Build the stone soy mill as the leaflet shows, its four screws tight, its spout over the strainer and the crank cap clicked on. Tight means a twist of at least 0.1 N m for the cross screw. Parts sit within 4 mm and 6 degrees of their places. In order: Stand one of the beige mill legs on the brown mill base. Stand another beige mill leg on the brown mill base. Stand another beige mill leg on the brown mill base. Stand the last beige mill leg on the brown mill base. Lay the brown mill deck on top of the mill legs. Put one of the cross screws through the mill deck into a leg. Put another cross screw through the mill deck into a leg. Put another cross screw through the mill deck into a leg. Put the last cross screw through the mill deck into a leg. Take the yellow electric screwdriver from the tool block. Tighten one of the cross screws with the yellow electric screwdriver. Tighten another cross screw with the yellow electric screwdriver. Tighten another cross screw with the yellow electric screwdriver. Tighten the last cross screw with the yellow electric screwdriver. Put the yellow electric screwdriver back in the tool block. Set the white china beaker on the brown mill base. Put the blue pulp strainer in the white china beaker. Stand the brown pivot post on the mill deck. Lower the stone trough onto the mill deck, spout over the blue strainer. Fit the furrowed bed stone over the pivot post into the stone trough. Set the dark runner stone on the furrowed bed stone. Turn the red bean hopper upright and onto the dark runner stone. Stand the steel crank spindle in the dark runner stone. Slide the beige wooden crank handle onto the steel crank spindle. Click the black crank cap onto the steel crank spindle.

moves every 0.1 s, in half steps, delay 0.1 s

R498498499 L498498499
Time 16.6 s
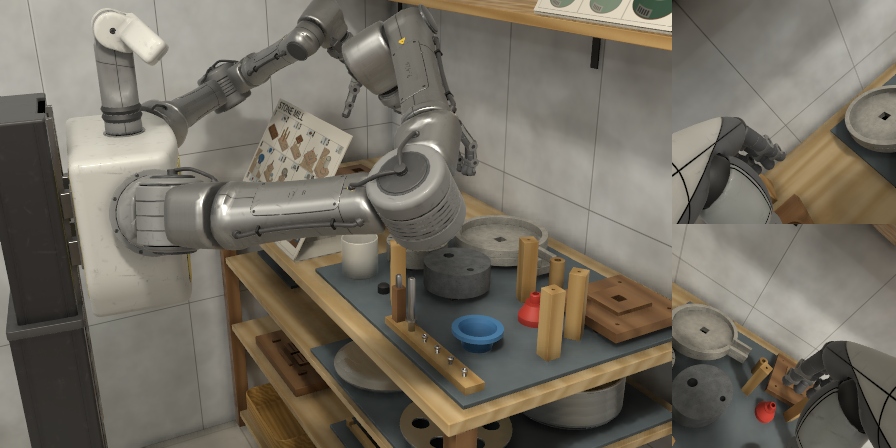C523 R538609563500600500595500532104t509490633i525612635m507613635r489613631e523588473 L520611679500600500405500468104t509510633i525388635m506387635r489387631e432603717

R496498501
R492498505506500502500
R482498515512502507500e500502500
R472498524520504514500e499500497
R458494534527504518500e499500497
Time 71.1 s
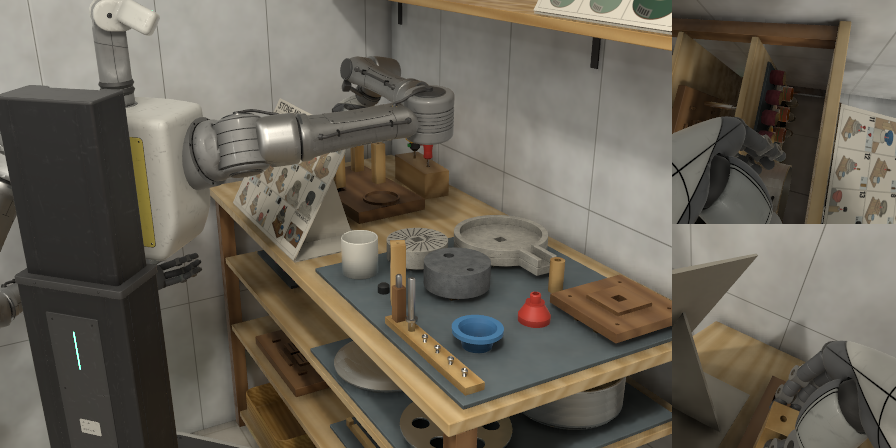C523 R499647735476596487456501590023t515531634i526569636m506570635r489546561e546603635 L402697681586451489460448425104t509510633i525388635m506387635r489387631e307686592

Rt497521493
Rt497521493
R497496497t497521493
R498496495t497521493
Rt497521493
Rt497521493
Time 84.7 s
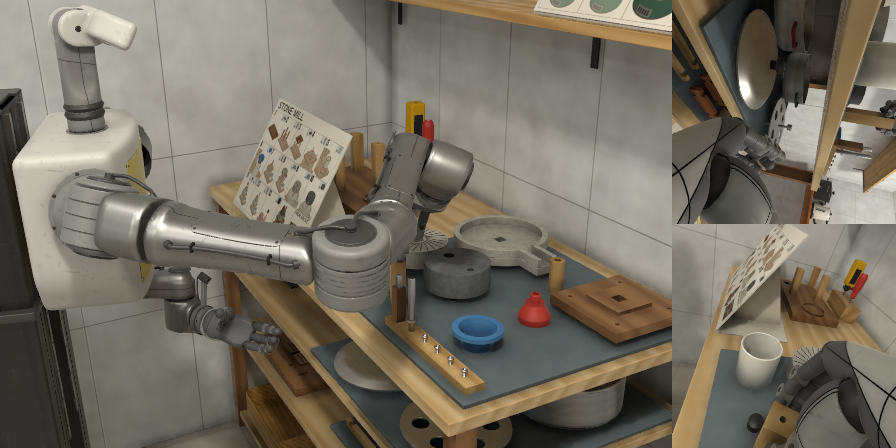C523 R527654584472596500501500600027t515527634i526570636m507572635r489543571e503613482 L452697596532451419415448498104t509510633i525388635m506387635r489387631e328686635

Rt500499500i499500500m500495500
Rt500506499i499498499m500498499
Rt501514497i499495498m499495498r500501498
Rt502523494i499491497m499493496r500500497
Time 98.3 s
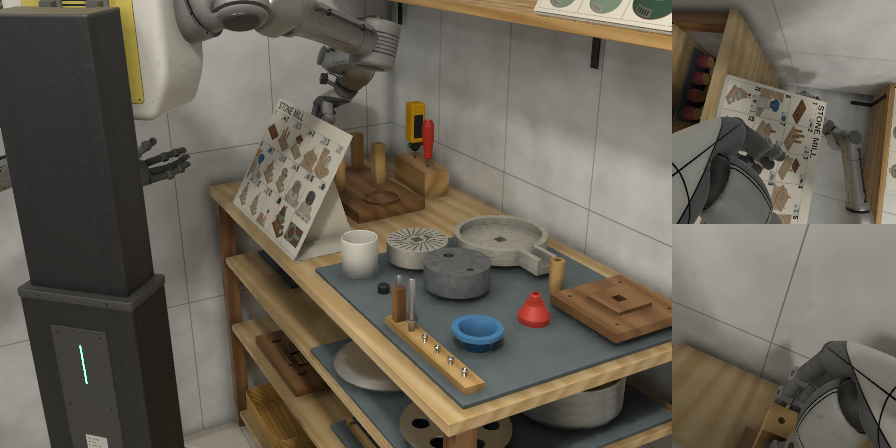C523 R487648762475596488460501592023t515529634i526567635m507568635r489546560e520572663 L405625669587451492463448423104t509510633i525388635m506387635r489387631e313615576

Rt497522493
Rt496522493
Rt496522493
R498502498t496522493
R500506498t496522493
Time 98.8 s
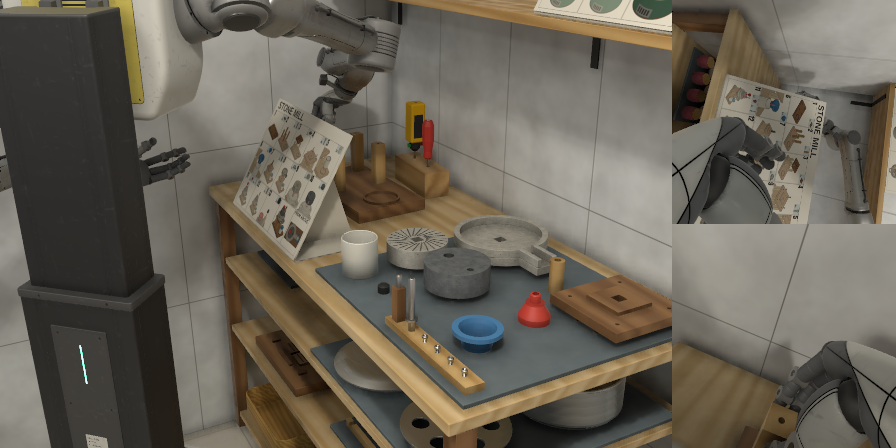C523 R487649762475596488460501592023t515529634i526567635m507568635r489546560e520573663 L405625669587451492463448423104t509510633i525388635m506387635r489387631e313615576

R498510498t496522493
R498510498t496522493
R498510498t496522493
R498508498t496522493
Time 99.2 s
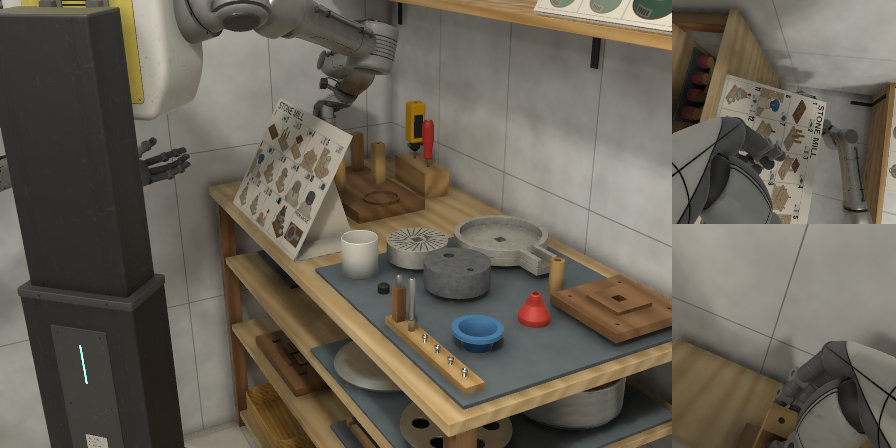C523 R487651762474596488460501592023t515529634i526567635m507568635r489546560e519574663 L405625669587451492463448423104t509510633i525388635m506387635r489387631e313615576

R498508498t496522493
R498508498498500500500t496522493
R498508498t496522493
R498506500500500498500t496522493
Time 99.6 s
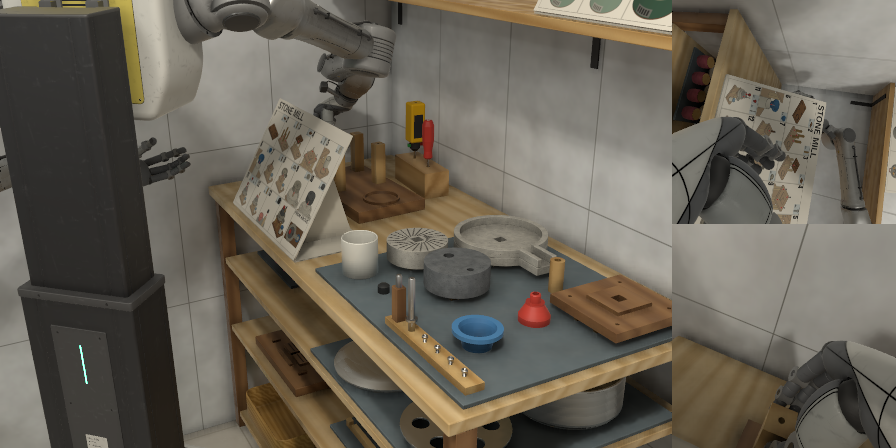C523 R486653762474596487460502592023t515529634i526567635m507568635r489546560e517575664 L405625669587451492463448423104t509510633i525388635m506387635r489387631e313615576

Rt496522493
Rt496522493
R500502498t496522493
Rt496522493
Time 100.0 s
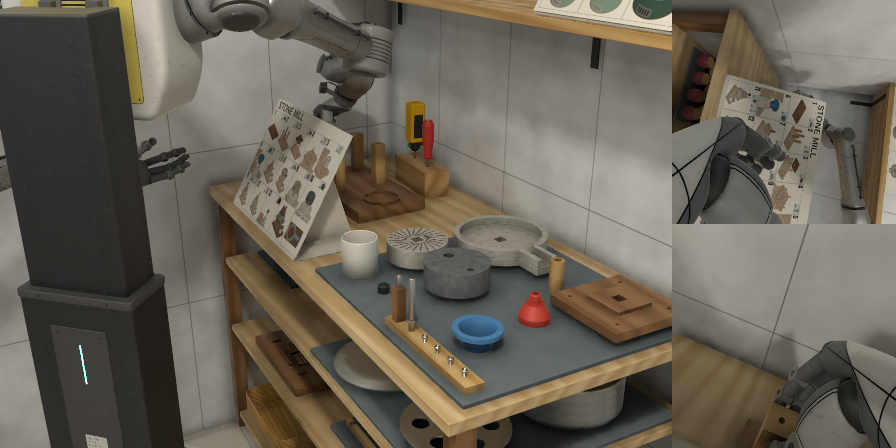C523 R486654762475596488460501592023t515529634i526567635m507568635r489546560e517575664 L404625669587450492463448423104t509510633i525388635m506387635r489387631e313615576

Rt495522493 E498501
Rt495522493 E483504
Rt495522493 E456509
Rt495522493 E422515
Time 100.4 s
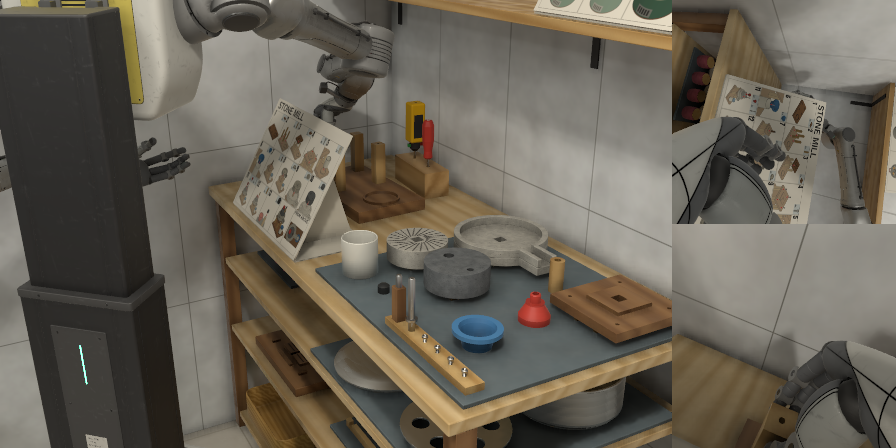C523 R487654762475596488460501592023t515529634i526567635m507568635r489546560e517575664 L404625669587450492463448423104t509510633i525388635m506387635r489387631e313615577

Rt495522493 E390522
Rt495522493 E366527
Rt495522493 E351530
Rt495522493i499490497 E349530
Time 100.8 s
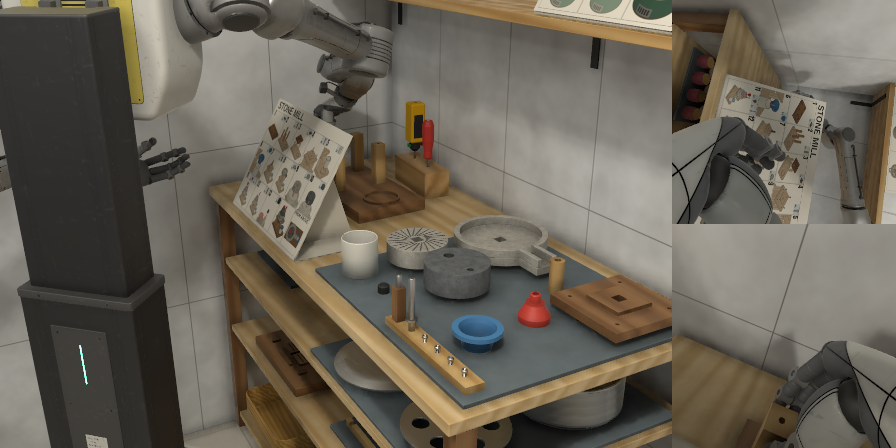C523 R487654762475596488460501592023t515529634i526567635m507568635r489546560e517575664 L404625669587450492463448423104t509510633i525388635m506387635r489387631e313615577

R498502496t495522493 E358528
Rt495522493 E379524
Rt495522493 E409518
Rt495522493 E445511
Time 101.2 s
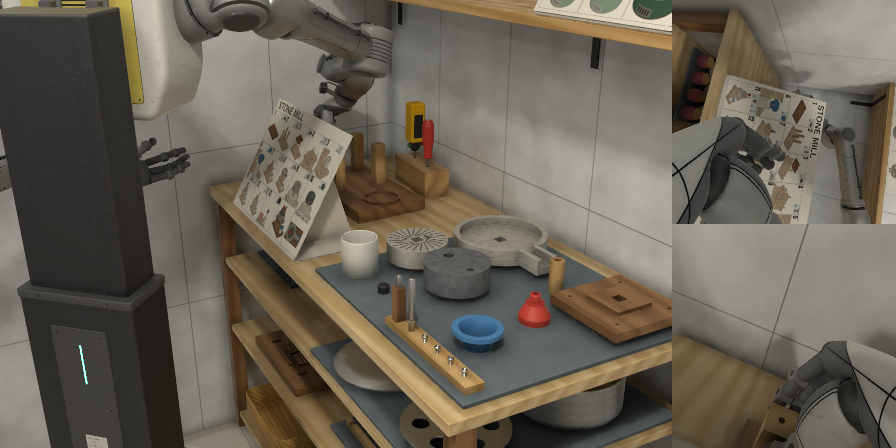C523 R487654762475596488460501592023t515529634i526567635m507568635r489546560e517575664 L404625669587451492463448423104t509510633i525388635m506387635r489387631e313615577

Rt495522493
Rt495522493
Rt495522493
Rt495522493
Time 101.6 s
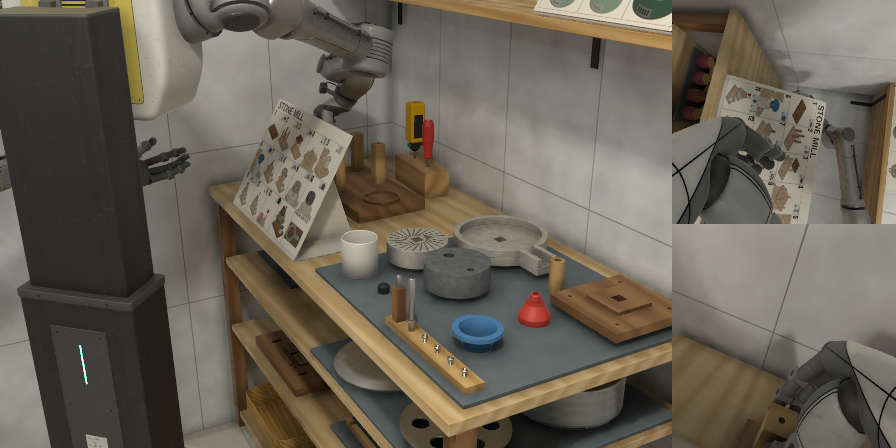C523 R486654762475596488460501592023t515528634i526567635m507568635r489546560e517575664 L404625669587451492463448423104t509510633i525388635m506387635r489387631e313615577

Rt495522493
Rt495522493
Rt496517496i498492498m500493497
Rt498506499i499497499m500498499
R499500497t500499500i500501500m500501500
hold
Ri500501500m500501500
Rt500500499i500501500m500501500
Rt500498500i500503500m500503500
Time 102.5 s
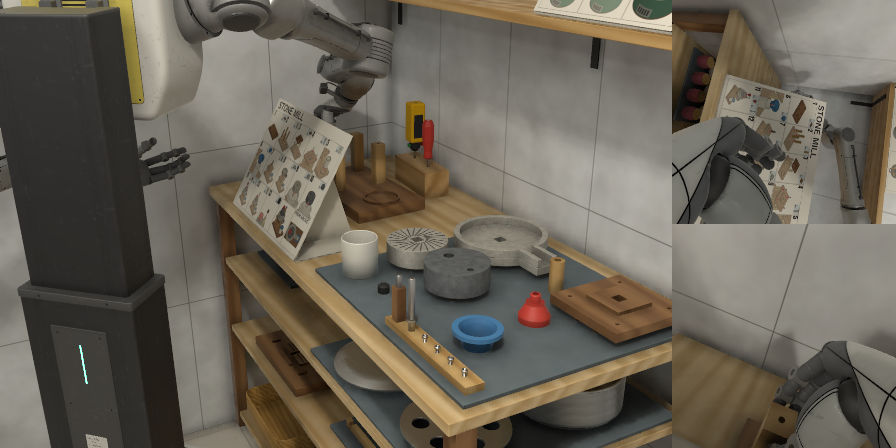C523 R487654762475596488460502592027t515526634i526569636m507570635r489546560e517576664 L405625669587451492463448423104t509510633i525388635m506387635r489387631e313615576

R499496497t499494500i500509500m500508500r500499503
R499490497t499492500i500511500m500510500r500498506
R498468499t499494500r500498508
R500444496t500501500i499501500m500501500r500498507
R514430480500504500500t500500501i499502500m500502500r500499505
